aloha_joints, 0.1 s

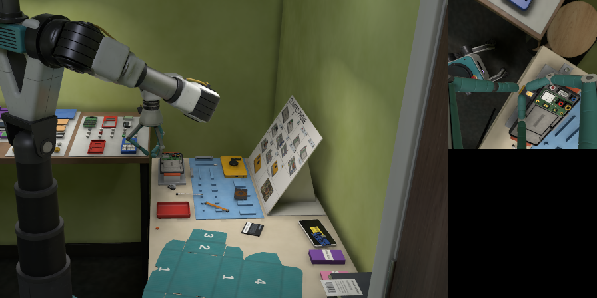R joints 58 27 -77 88 -118 86 -72, 480 -32 829, -1 0 -100, 65 -76 0, 14, tips 0 -13 165, 13 6 166, -12 6 166. Torso joints 461. Base. Camera -912 -1261 1677, 77 50 -39, 56 -82 4
[1.005, 0.476, -1.351, 1.528, -2.068, 1.497, -1.257, 0.08, 0.000, -0.013, 0.165, 0.013, 0.006, 0.166, -0.012, 0.006, 0.166, 0.461, 0.000, 0.000, 0.000]

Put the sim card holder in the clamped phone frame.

[0.990, 0.466, -1.359, 1.503, -2.086, 1.467, -1.266, 0.06, 0.000, -0.013, 0.166, 0.010, 0.006, 0.165, -0.009, 0.006, 0.165, 0.461, 0.000, 0.000, 0.000]
